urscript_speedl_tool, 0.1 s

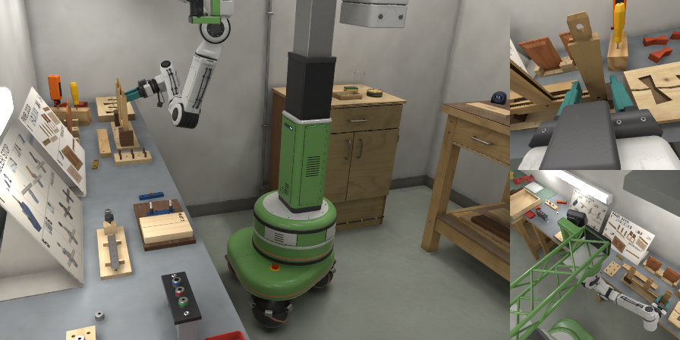R -577 483 1995, -89 33 -32, -34 0 94, 54. Base. Camera 622, 1 38 92, 100 -4 0

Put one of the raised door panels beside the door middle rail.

speedl(in_tool([0.140, 0.071, -0.119, -0.26, 0.42, 0.01]), a=5)
rq_move(162)
set_base([0.000, 0.000, 0.00])
